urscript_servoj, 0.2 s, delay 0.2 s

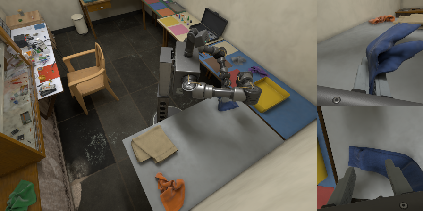R joints 103 16 -106 107 -73 -6 51, 539 -108 956, 25 3 -97, -75 -63 -21, 49. L joints 70 20 -113 90 4 36 -141, 410 -89 899, -38 -92 -14, -85 40 -34, 5. Torso joints 733. Base. Camera -94 -978 2038, -4 56 -83, 100 9 1
servoj([1.7972, 0.2856, -1.8580, 1.8638, -1.2693, -0.1120, 0.8835]) # right
rq_move(140) # right
servoj([1.2191, 0.3471, -1.9663, 1.5764, 0.0618, 0.6336, -2.4613]) # left
rq_move(243) # left
set_torso([0.733])
set_base([0.000, 0.000, 0.0000])

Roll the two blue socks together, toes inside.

servoj([1.8016, 0.3192, -1.8560, 1.9299, -1.2852, -0.1241, 0.9352]) # right
servoj([1.2188, 0.3211, -1.9706, 1.5832, 0.0548, 0.6244, -2.4672]) # left
set_base([0.008, 0.000, 0.0140])
